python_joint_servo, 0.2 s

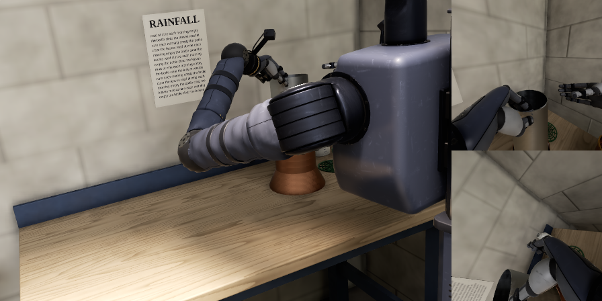R joints 18 47 -1 143 18 -82 143, 520 -284 1077, 87 50 -7, 45 -83 -33, 96, tips 15 -12 123, 21 106 124, 4 106 125, -13 107 122, -28 104 102. L joints 69 10 -47 87 70 -59 33, 570 -141 1064, -15 -66 -74, -78 54 -31, 0, tips 15 -40 123, 24 -52 126, 6 -52 124, -10 -43 56, -22 -42 51. Torso joints 605. Base. Camera -479 705 1294, 82 -48 -30, -53 -84 -12
right.servo_j([0.318, 0.816, -0.020, 2.502, 0.313, -1.425, 2.492])
right.gripper.move(0.096)
right.move_thumb(0.015, -0.012, 0.123)
right.move_index(0.021, 0.106, 0.124)
right.move_middle(0.004, 0.106, 0.125)
right.move_ring(-0.013, 0.107, 0.122)
right.move_little(-0.028, 0.104, 0.102)
left.servo_j([1.197, 0.173, -0.821, 1.518, 1.219, -1.026, 0.579])
left.gripper.move(0.000)
left.move_thumb(0.015, -0.040, 0.123)
left.move_index(0.024, -0.052, 0.126)
left.move_middle(0.006, -0.052, 0.124)
left.move_ring(-0.010, -0.043, 0.056)
left.move_little(-0.022, -0.042, 0.051)
torso.move(0.605)
base.move(0.000, 0.000, 0.000)

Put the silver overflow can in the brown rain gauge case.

right.servo_j([0.320, 0.816, -0.022, 2.504, 0.312, -1.428, 2.493])
left.servo_j([1.164, 0.195, -0.818, 1.565, 1.202, -1.001, 0.577])
left.move_thumb(0.020, -0.078, 0.100)
left.move_index(0.016, -0.027, 0.111)
left.move_middle(0.005, -0.035, 0.114)
left.move_ring(-0.010, -0.043, 0.055)
left.move_little(-0.021, -0.042, 0.051)
